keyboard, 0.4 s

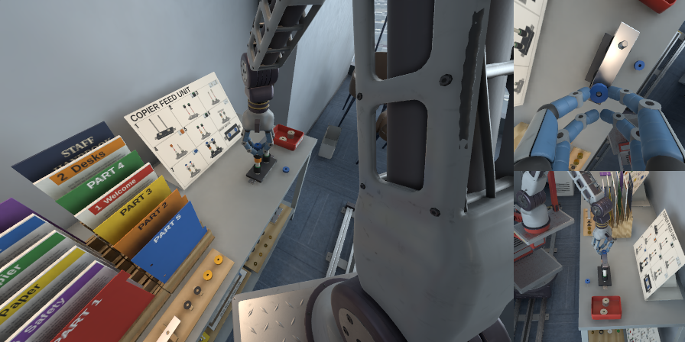R 2 422 495, -1 100 1, 100 1 -6, 21, tips 18 -19 147, 18 18 147, -18 8 143, -18 -8 143. Head -9 47. Camera 574, 0 73 68, 100 0 0

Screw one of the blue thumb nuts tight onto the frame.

> a10 w5 k1 e38 z2 thumb 0 -10 3 index 1 10 3 middle 0 -2 0 ring 0 1 1
